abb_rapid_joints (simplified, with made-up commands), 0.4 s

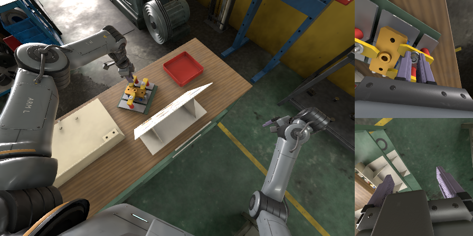R joints 25 12 -1 87 28 -115 17, 542 -360 126, 0 0 -100, -74 -67 0, 94. L joints 89 39 -125 49 -62 22 41, 590 475 102, 0 0 -100, 91 42 0, 16. Torso joints 572. Base. Camera 212 21 779, 34 13 -93, 37 -93 0
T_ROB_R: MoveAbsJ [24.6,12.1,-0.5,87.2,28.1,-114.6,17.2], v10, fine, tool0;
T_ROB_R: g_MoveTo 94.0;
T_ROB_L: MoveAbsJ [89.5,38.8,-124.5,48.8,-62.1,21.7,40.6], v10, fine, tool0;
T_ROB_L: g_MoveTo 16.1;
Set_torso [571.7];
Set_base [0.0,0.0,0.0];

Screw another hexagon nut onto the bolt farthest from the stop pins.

T_ROB_R: MoveAbsJ [24.7,12.3,-0.6,87.5,28.1,-115.1,17.3], v10, fine, tool0;
T_ROB_L: MoveAbsJ [90.3,38.6,-126.1,49.4,-61.5,22.5,-12.2], v20, fine, tool0;
T_ROB_L: g_MoveTo 0.1;
Set_torso [568.4];
